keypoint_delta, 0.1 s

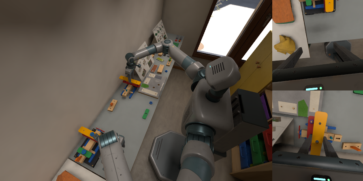R -52 895 907, 0 100 0, -42 0 -91, 44. L -104 754 167, 0 100 0, 36 0 93, 128. Base. Camera 1052, 0 76 65, 100 0 0

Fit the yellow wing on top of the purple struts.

R502501505496500492504500510 L500500500 B500500500
